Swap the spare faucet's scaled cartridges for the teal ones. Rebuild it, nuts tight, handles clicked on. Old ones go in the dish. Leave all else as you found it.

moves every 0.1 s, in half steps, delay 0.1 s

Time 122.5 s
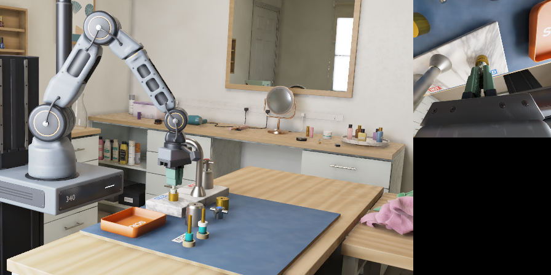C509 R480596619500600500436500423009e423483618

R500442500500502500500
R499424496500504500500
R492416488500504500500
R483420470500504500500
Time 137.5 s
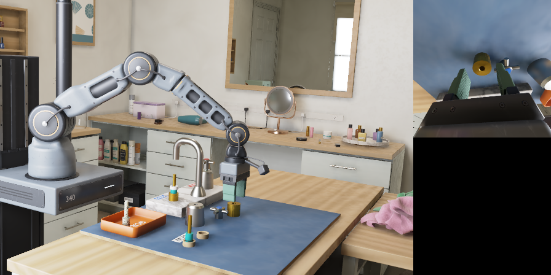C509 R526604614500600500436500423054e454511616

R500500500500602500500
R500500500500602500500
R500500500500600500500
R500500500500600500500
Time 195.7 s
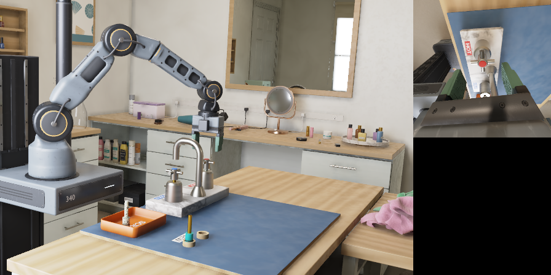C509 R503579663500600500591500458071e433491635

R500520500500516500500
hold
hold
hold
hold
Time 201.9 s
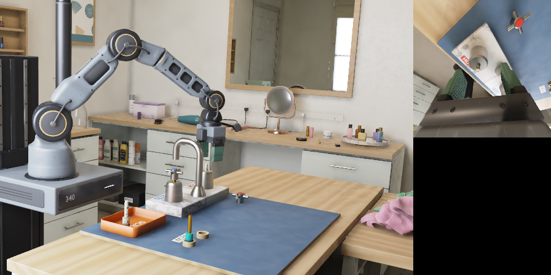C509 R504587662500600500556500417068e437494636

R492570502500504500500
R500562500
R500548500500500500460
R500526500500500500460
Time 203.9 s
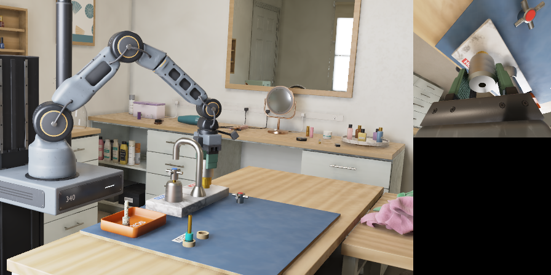C509 R504586662500600500555500416051e435493636

R505418490
R513434482
R525472466
R534514451
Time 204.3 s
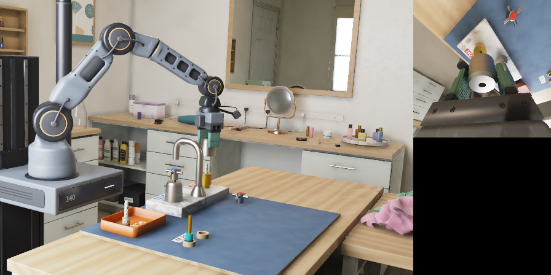C509 R506571660500600500555500416051e432490633

R541550440
R542568438
R542578438
R542578438
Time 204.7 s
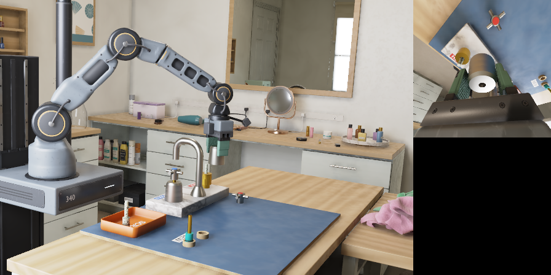C509 R514582647500600500555500416051e442497629

R540578438
R539576441
R534576451
R527572463
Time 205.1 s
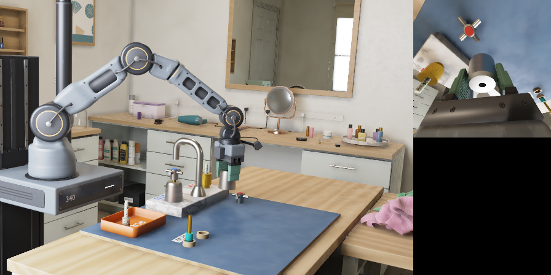C509 R523599634500600500555500416051e452508625

R513556480
R502538493500500500517
R500518500
hold
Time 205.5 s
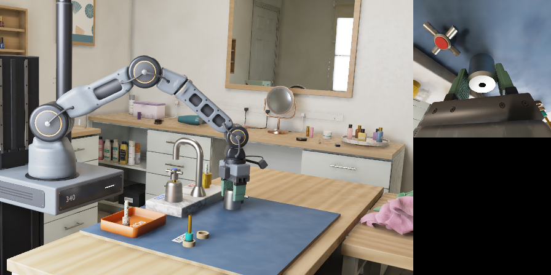C509 R526610630500600500555500416051e455514624

hold
hold
hold
hold
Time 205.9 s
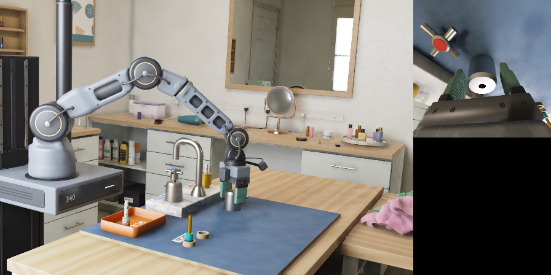C509 R526610630500600500555500416068e456514624

hold
R498480501
R498456501500500500486
R495434506
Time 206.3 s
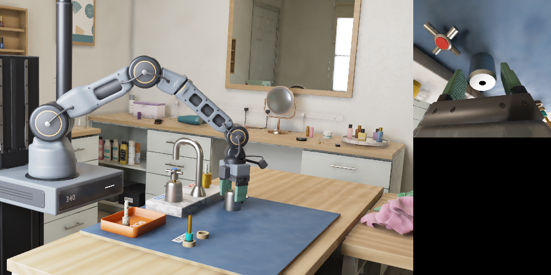C509 R526605630500600500555500416068e454512624

R490422515
R473426543500502500500
R455442567
R443458583500502500500
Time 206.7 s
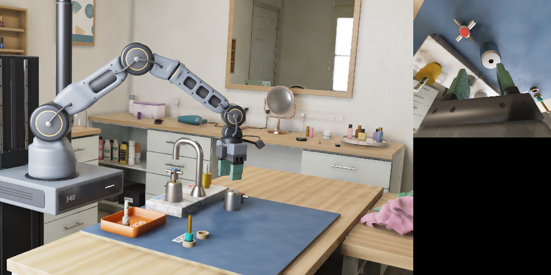C509 R520591639500600500554500416054e446502627

R440468586
R440474586500502500500
R445480583
R458496562501502502500
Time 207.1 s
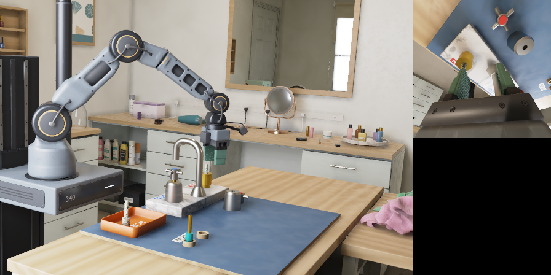C509 R507585657501600500553499415054e437494634

R475510536
R490510515
hold
hold
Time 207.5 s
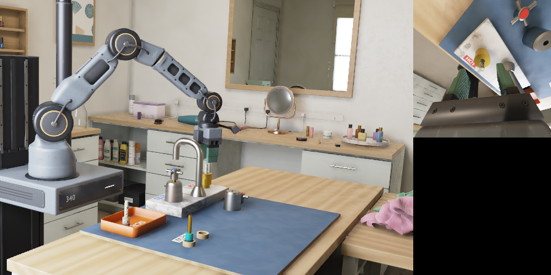C509 R503586662500600500552500415054e436494636

hold
hold
hold
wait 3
R500518500
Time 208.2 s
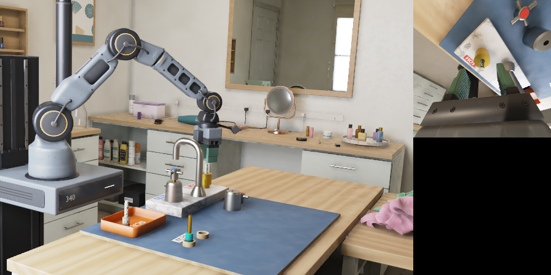C509 R504586662500600500552500415054e436494636

R500538500
R500554500
R500558500
R500552500
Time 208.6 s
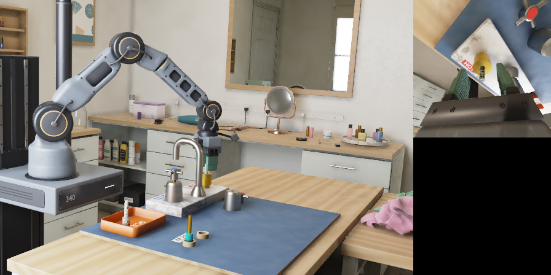C509 R504596662499600500552500415054e440498638

R500542500502500499460
R500524500501500498460
R498510499500500500460
hold
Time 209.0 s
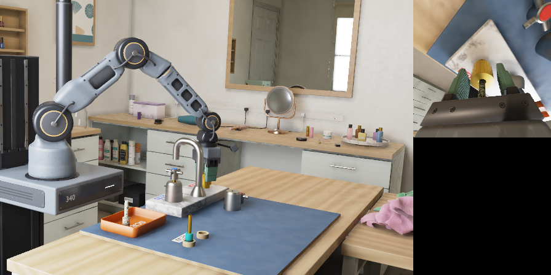C509 R503602662500600500552500415045e442500639

R500500500500500500460
R501498502500500500460
hold
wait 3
R500498500499454498500
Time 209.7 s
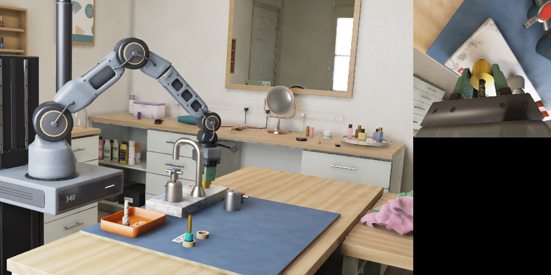C509 R503602662500600500552500415039e442500638

R500498500499408498500
R500498500500390500500
R500498500500388500500
R500498500500388500500
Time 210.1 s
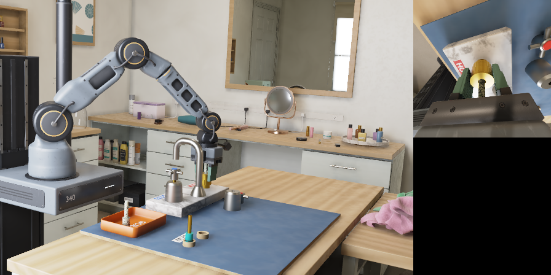C509 R504602662500600500593500463039e442500638

R500498500500388500500
R498498501500388500500
R498498501499388498500
R498498501499388498500
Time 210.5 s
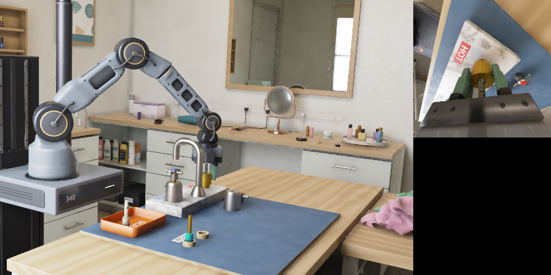C509 R504602662500600500590500544039e442500638

R498498501499388498500
R498498501500388500500
R498498501500388500500
R498498499499388498500
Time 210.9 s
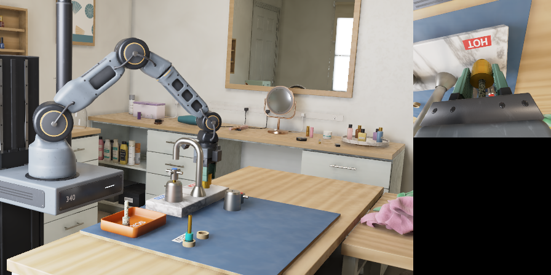C509 R504602662500600500528500596039e442500638

R498498499499396498500
R496498499498434501500
R496500499498476501500
hold
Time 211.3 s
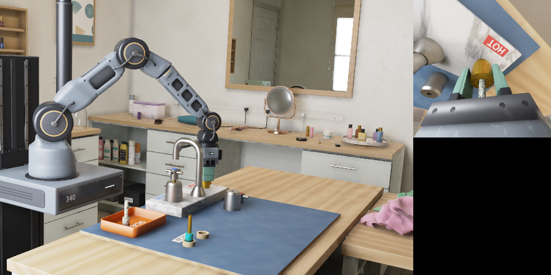C509 R504602662500600500468500595039e442500638

hold
R498500499498500501510
R498500499500506500508
R498500499500546500500
R498500499500588500500
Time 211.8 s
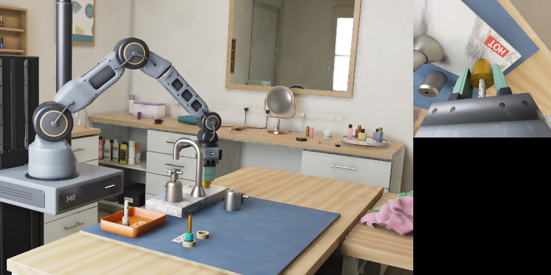C509 R504602662500600500480500598049e442500638

R498498499500610500500
R499500498500612500500
R500500500500612500500
R500500500502612499500
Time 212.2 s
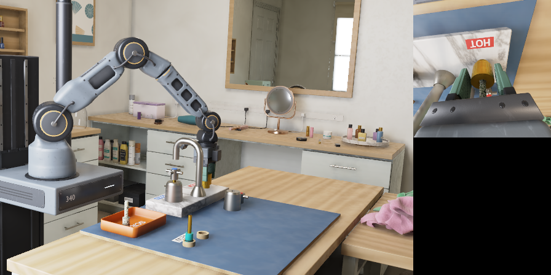C509 R504602662500600500559500581047e442500639

R500500500502610499500
R500500500500612500500
R500500500500610500500
R500500500502610499500
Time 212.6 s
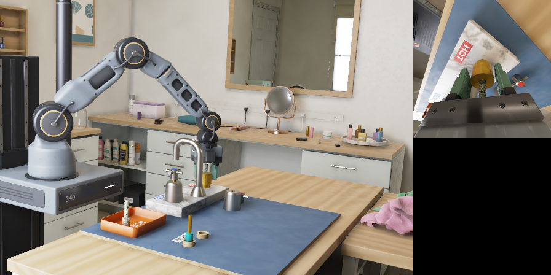C509 R504602662500600500599500511047e442500639

R500498500502612499500
R500500500500612500500
R500500500500612500500
R500500500500602500460
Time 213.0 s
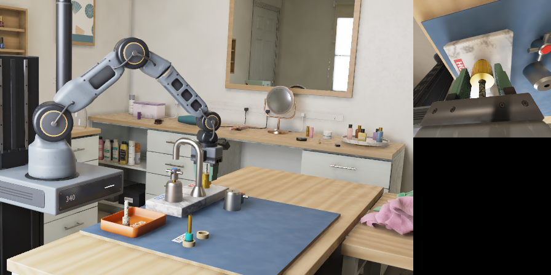C509 R504602662500600500575500434047e442500639

R502500499500566500460
R500500500500518500460
R500500500500458500460
R500498500500412500490
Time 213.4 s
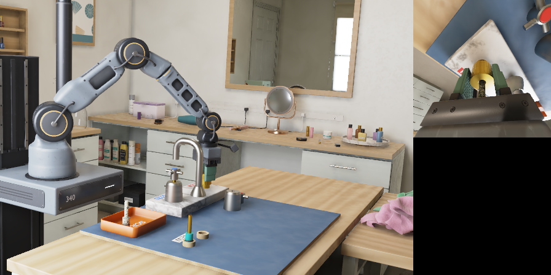C509 R504602662500600500564500423038e442500639

R500498500500392500490
R500498500500388500490
R500498500500390500500
R500498500500390500500
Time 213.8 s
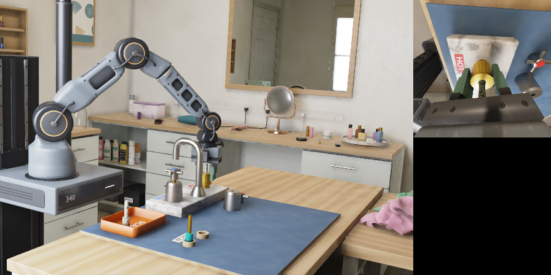C509 R504602662500600500600500493038e442500638

R499498498500388500500
R499498498500388500500
R500498500498388501500
R500498500498388501500
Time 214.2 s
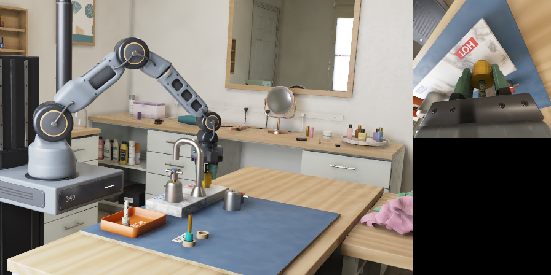C509 R504602662500600500572500570038e442500638

R500498500498388501500
R500498500498388501500
R500498500498388499500
R500498500498396499510
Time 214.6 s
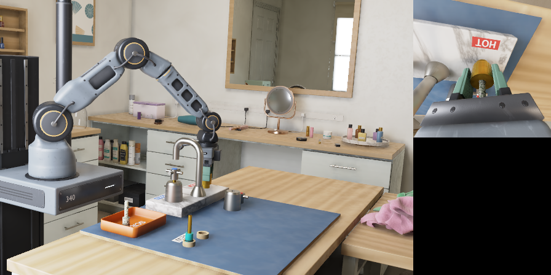C509 R504602662500600500496499600038e442500638

R500498500498434499509
R500498500499482498500
R500498500499542498500
R500498500498588501500
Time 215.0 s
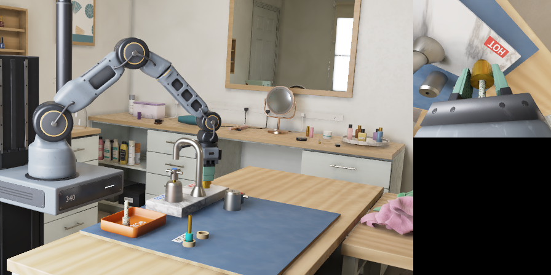C509 R504602662500600501481499598047e442500638

R499502498500608500500
R499502498500610500500
R500500500500612500500
R500500500500612500500
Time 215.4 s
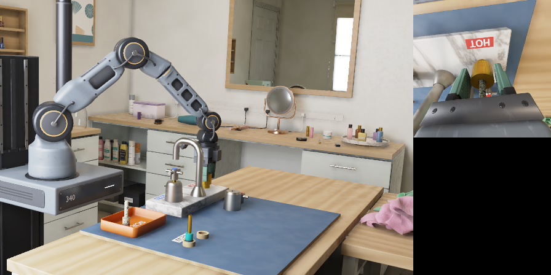C509 R504602662500600500559500581047e442500638

R500500500500612500500
R500498500500612500500
R500500500502612499500
R500500500502610499500
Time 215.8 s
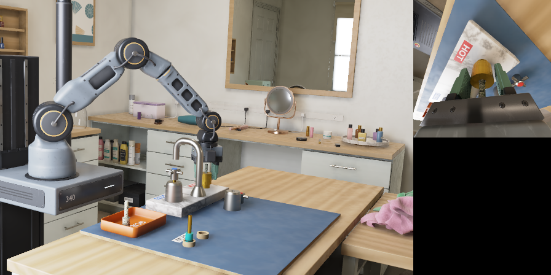C509 R504602662500600500599500511047e442500638

R499500498500612500500
R500500500500612500500
R500500500500612500500
R500500500500604500460
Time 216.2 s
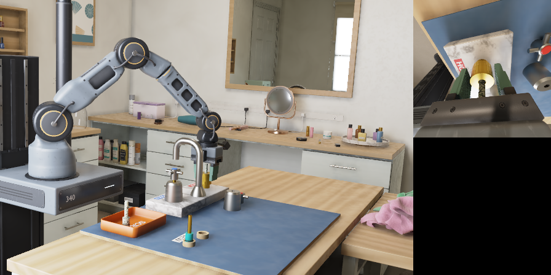C509 R504602662500600500575500434047e442500638

R500500500500566500460
R500500500500518500460
R500500500500458500500
R500498500500412500460
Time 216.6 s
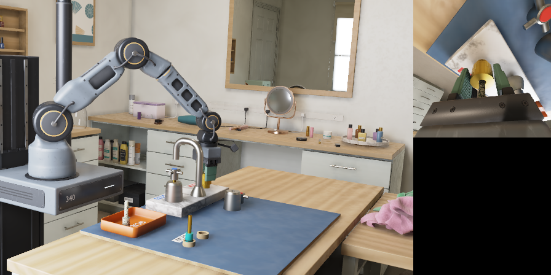C509 R504602662500600500564500423040e442500638

R500498500500392500490
R500498500500388500490
R500498500500388500490
R500498500499388498500
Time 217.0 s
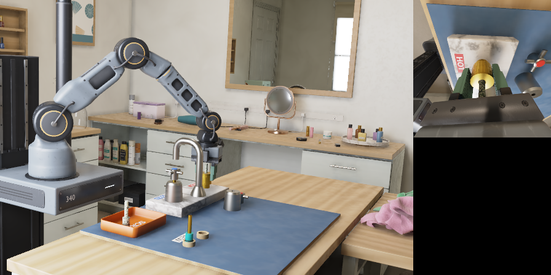C509 R504602662500600500600500494039e442500638

R500498500499390498500
R500498500499390498500
R500498500499388498500
R500498500499390498500
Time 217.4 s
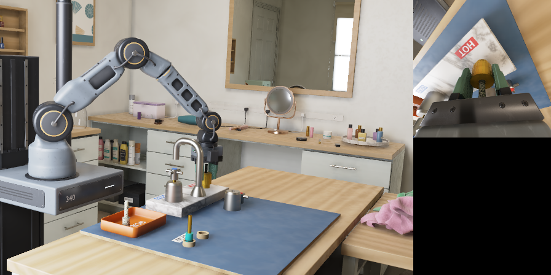C509 R504602662500600500572500569039e442500638

R500498500499388498500
R500498500499388498500
R500498500500388500500
R500500500500398500500
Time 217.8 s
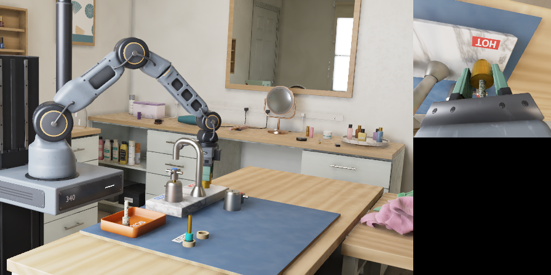C509 R504602662500600500497500600039e442500638

R500500500500434500500
hold
hold
hold
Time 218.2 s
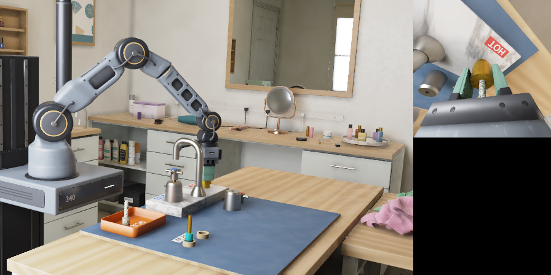C509 R504602662500600500468500595039e442500638

R500500500500500500510
R500500500500506500508
R500500500500544500500
R500500500500588500500
R500500500500608500500
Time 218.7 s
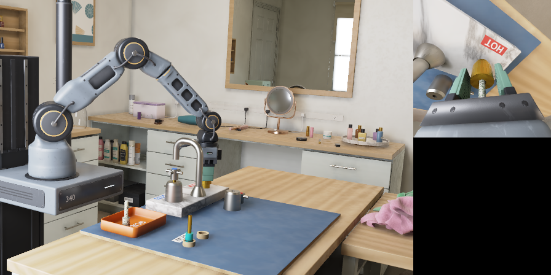C509 R504602662500600500501500600049e442500638

R500500500500610500500
R500500500500612500500
R500498500500612500500
R499498498500612500500
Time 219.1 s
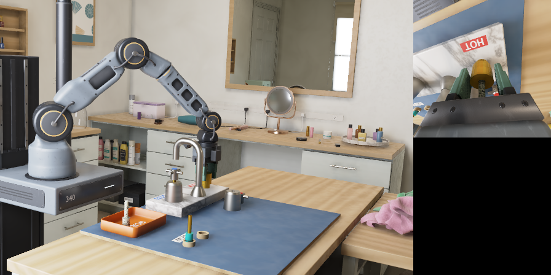C509 R504602662500600500574500567047e442500639

R499500498500612500500
R500500500502612499500
R500500500502612499500
R500500500500612500500
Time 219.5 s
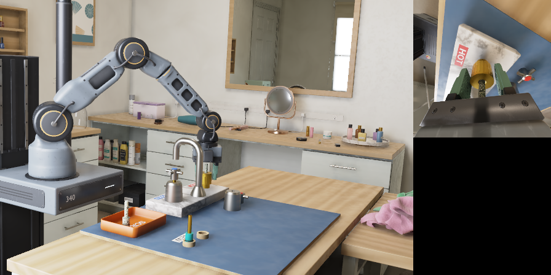C509 R504602662500600501599500489047e442500638

R500500500500610500500
R500500500500610500500
R500500500500604500460
R500500500500568500460
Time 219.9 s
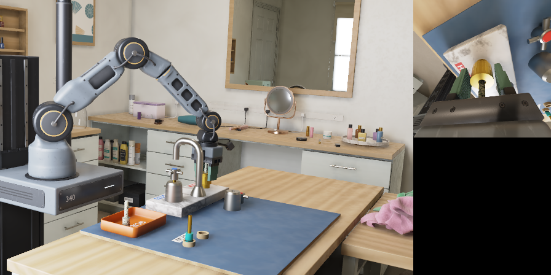C509 R504602662500600500561500421047e442500638

R500500500500516500460
R500498500500458500500
R500498500500412500460
R500500500500392500490
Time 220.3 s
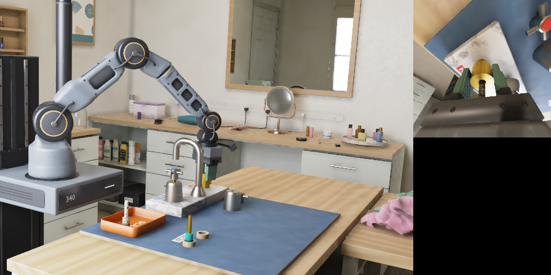C509 R504602662500600500577500437039e442500638

R500500500500390500490
R500500500500390500490
R500500500499388498500
R500500500499386498500
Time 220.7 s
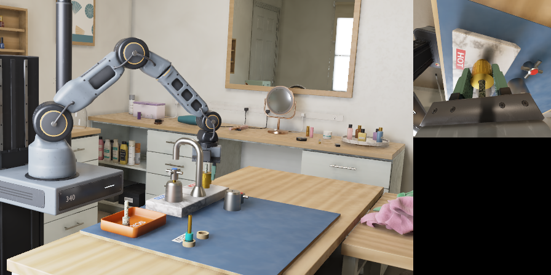C509 R504602662500600500599500514038e442500638

R500500500500388500500
R500500500500388500500
R500500500499388498500
R500500500499388498500
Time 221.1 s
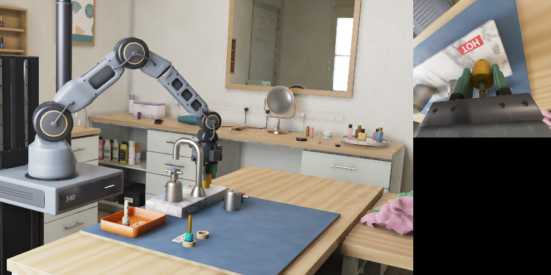C509 R504602662500600500556500583038e442500638

R500500500500388500500
R500500500498388501500
R500500500498394501510
R500500500500434500509
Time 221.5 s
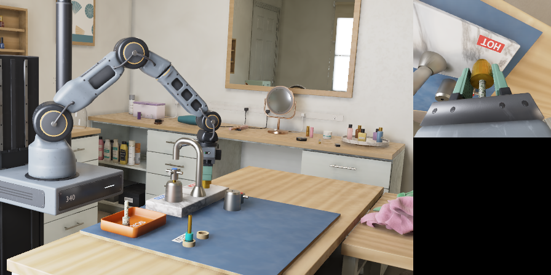C509 R504602662500600500478500598038e442500638

R500500500500482500500
R500500500500542500500
R500500500500588500500
R500498500500608500500
